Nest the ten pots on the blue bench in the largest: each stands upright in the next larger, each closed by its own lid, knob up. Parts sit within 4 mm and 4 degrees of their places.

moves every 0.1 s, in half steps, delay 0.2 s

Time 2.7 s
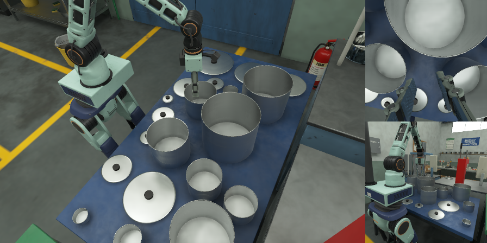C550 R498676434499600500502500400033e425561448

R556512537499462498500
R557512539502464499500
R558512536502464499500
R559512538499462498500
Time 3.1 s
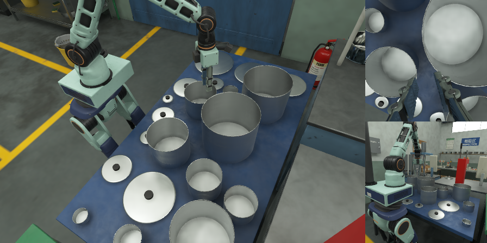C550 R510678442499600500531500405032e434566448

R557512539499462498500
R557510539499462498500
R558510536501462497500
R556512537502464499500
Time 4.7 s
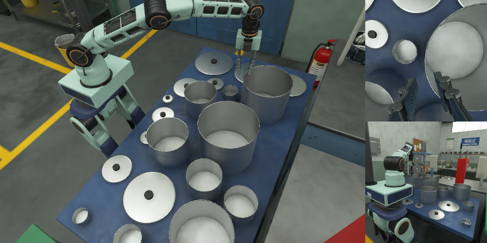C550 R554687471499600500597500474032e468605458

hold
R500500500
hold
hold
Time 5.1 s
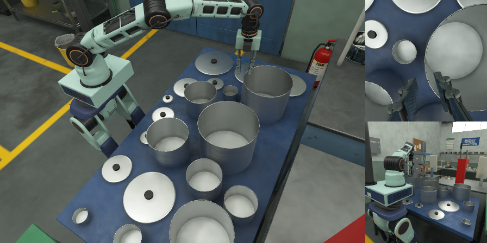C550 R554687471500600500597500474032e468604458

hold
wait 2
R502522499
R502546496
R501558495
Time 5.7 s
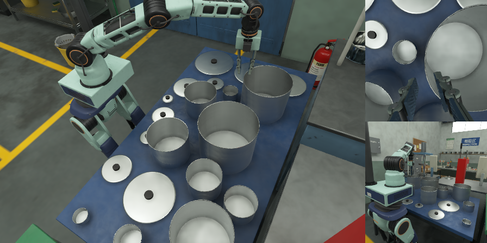C550 R554687471500600500597500474032e468604458

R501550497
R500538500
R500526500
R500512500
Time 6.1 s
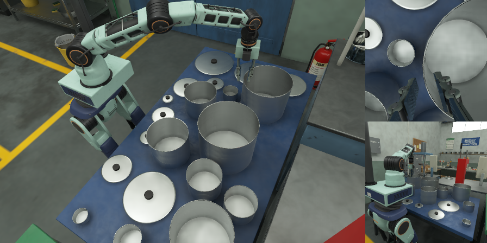C550 R554698470500600500596500474032e469609457

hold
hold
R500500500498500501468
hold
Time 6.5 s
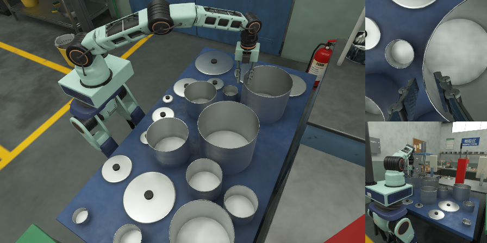C550 R554701471500600500596500474032e470610457

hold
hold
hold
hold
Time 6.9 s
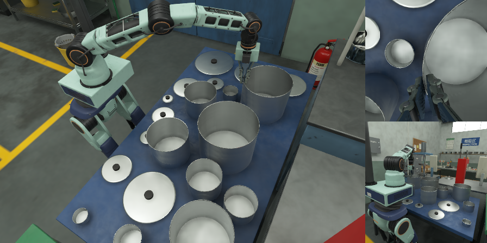C550 R554701470500600499597500474004e470610458

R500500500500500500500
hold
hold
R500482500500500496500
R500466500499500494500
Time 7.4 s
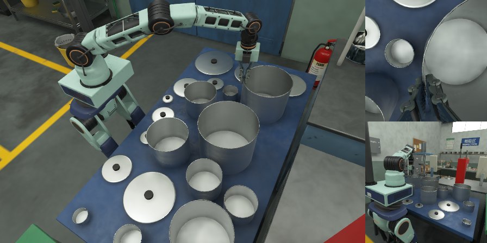C550 R554701470500600499597500475003e470610458

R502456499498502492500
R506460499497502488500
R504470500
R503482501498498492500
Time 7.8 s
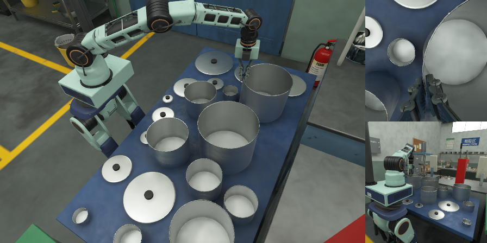C550 R554696470501600499596499474004e468605457

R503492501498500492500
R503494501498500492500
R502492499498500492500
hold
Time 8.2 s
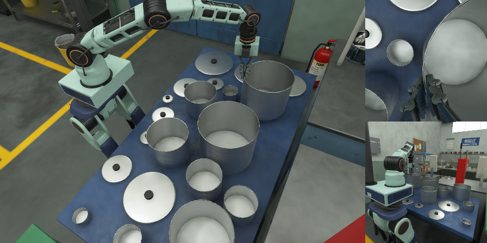C550 R554694471503600499597497474004e467603457

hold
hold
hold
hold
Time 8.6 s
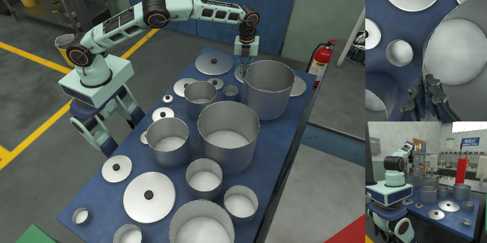C550 R554694470504600499597496474004e467603457

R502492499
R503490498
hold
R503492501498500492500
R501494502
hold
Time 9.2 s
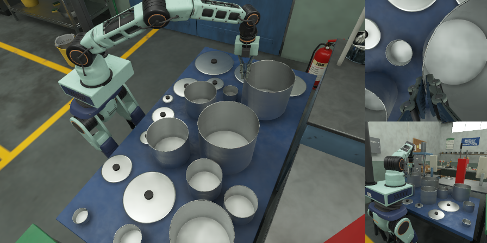C550 R554693470504600499597496474004e467603457

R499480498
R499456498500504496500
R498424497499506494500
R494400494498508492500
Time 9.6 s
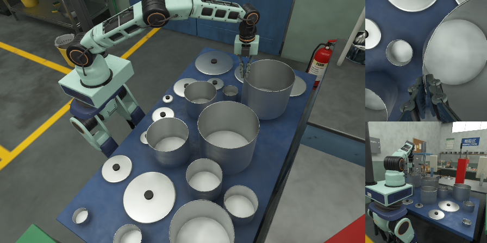C550 R554691470504600499596496474004e467602457

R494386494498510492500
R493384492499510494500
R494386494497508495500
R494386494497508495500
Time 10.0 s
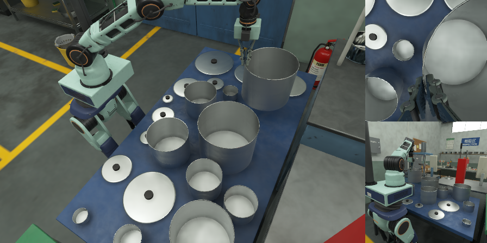C550 R552667469504600499594495466004e462594458

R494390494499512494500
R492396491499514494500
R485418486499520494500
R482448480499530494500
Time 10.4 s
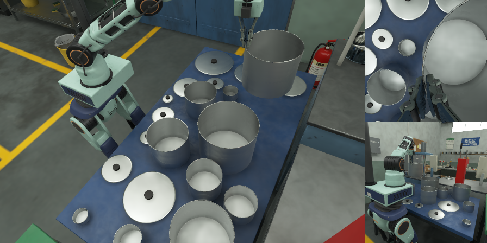C550 R551647468504600498591496460004e462592460

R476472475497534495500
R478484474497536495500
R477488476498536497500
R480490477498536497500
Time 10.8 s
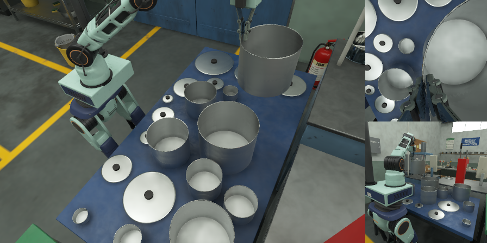C550 R546638463504600497580495440004e458587459

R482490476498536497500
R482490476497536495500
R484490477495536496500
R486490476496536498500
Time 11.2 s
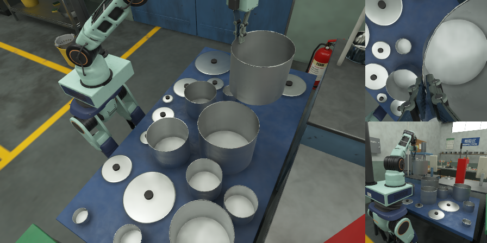C550 R541637458503600498560497420004e453582456

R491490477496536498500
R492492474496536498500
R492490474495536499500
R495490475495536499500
